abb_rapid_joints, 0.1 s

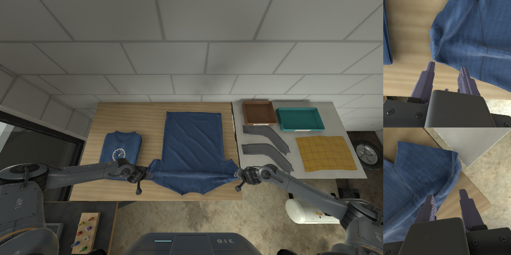R joints 11 58 -66 102 -42 -40 138, 229 -309 100, 0 0 -100, -54 -84 0, 40. L joints 50 53 -116 102 -33 -33 119, 237 286 100, 0 0 -100, -14 -99 0, 40. Torso joints 784. Base. Head 0 69. Camera 216 0 1012, 36 0 -93, 0 -100 0
T_ROB_R: MoveAbsJ [10.8,58.0,-66.2,101.7,-41.6,-40.4,138.3], vmax, fine, tool0;
T_ROB_R: g_MoveTo 40.4;
T_ROB_L: MoveAbsJ [49.6,52.8,-116.4,102.3,-32.7,-33.4,119.1], vmax, fine, tool0;
T_ROB_L: g_MoveTo 40.4;
Set_torso [784.5];
Set_base [0.0,0.0,0.0];
Set_head [0.0,68.7];

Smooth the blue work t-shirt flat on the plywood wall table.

T_ROB_R: MoveAbsJ [13.0,56.0,-69.9,104.6,-42.9,-44.3,135.0], vmax, fine, tool0;
T_ROB_L: MoveAbsJ [47.7,50.6,-114.5,105.1,-35.1,-37.9,126.6], vmax, fine, tool0;
Set_torso [785.7];
Set_base [0.2,0.0,0.0];
